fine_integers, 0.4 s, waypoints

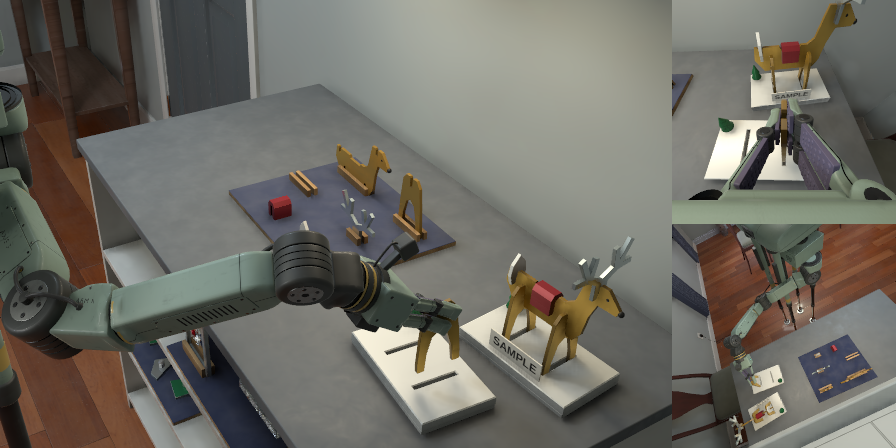R 507 -690 961, 78 -27 -57, -32 -95 0, 5. Base. Camera -220 -1204 1677, 60 59 -55, 70 -71 1
50679,-69045,96074,26199,-4311,13679,538,0,0,0

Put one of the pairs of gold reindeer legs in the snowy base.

50679,-69045,95874,26149,-4420,13653,0,-8,-25,-1
